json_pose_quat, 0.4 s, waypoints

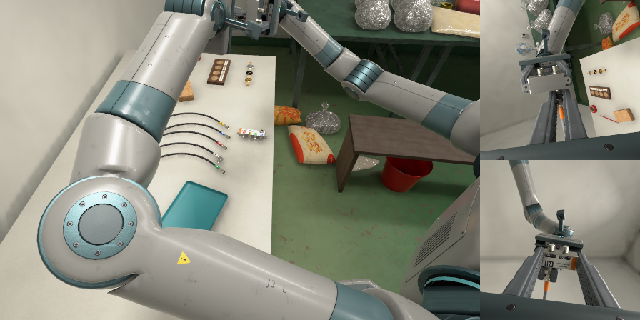R 673 -100 1291, -35 89 31, 12 -28 95, 54. L 695 -71 1280, 37 -83 -41, -17 37 -91, 11. Camera 239 440 1584, 43 -49 -76, -75 -66 0
{"right": {"position": [0.673, -0.100, 1.291], "rotation": [0.155, 0.105, -0.579, -0.793], "gripper": 0.054}, "left": {"position": [0.695, -0.071, 1.280], "rotation": [0.113, -0.178, 0.821, -0.531], "gripper": 0.011}}

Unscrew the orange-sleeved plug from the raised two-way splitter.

{"right": {"position": [0.671, -0.094, 1.294], "rotation": [0.126, 0.138, -0.718, -0.670], "gripper": 0.044}, "left": {"position": [0.695, -0.073, 1.283], "rotation": [0.079, -0.192, 0.907, -0.366], "gripper": 0.000}}
